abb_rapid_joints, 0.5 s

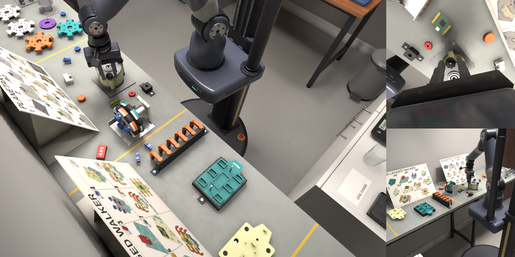R joints 11 29 99 0 51 -85, 450 -74 958, 0 0 -100, 96 -27 0, 32. Torso joints 528. Base. Camera 627 627 1669, -35 -41 -84, -81 58 6
MoveAbsJ [10.8,29.3,99.3,0.2,51.3,-85.0], vmax, fine, tool0;
g_MoveTo 31.6;
Set_torso [527.8];
Set_base [0.0,0.0,0.0];

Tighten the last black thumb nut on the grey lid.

MoveAbsJ [10.8,29.4,99.2,0.2,51.5,-105.8], vmax, fine, tool0;
